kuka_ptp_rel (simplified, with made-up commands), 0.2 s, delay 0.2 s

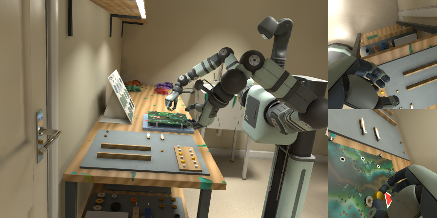R joints 162 42 -25 102 -14 -36 -77, 453 -405 91, 1 0 -100, 73 68 1, 5, tips 15 26 90, 15 49 92, 6 38 52, -8 36 47. L joints 145 72 68 92 84 -38 66, 473 334 268, 56 -79 -24, 14 -19 97, 25, tips 12 -21 105, 18 -58 106, 4 -58 106, -10 -58 102. Torso joints 622. Base. Camera 622 1201 500, -8 -97 -24, -99 5 9

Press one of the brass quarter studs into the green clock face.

R: PTP_REL {A1 -4.92, A2 3.78, A3 1.97, A4 -9.48, A5 -1.40, A6 -5.25, A7 -0.64}
R: GRIP(0.0)
